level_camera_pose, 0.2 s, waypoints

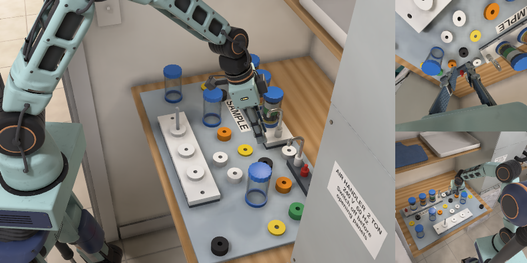R 166 821 883, 34 94 -2, 6 0 100, 26. Base. Camera 989, 0 68 73, 100 -1 0
R541705471534594498506500600026 B500500500

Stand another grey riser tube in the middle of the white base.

R553705463534594498506500600026
